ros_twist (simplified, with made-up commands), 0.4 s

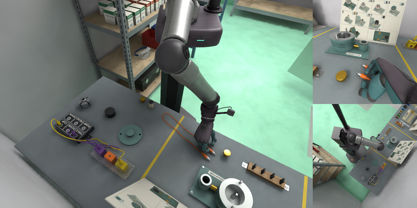R 464 187 9, 30 40 -87, 81 -59 0, 11, tips 17 28 107, 17 66 108, 6 43 74, -10 40 66, -21 40 60. Base. Camera 834 -36 752, -64 -6 -77, -9 100 0

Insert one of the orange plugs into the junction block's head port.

twist: {linear: {x: -0.002, y: 0.006, z: -0.019}, angular: {x: 0.00, y: 0.00, z: 0.00}}
gripper: {position: 0.011}
thumb: {thumb_x: 0.000, thumb_y: 0.000, thumb_z: 0.000}
index: {index_x: 0.000, index_y: 0.000, index_z: 0.000}
middle: {middle_x: 0.000, middle_y: 0.000, middle_z: 0.000}
ring: {ring_x: 0.000, ring_y: 0.000, ring_z: 0.000}
little: {little_x: 0.000, little_y: 0.000, little_z: 0.000}
cmd_vel: {linear: {x: 0.000, y: 0.000}, angular: {z: 0.000}}
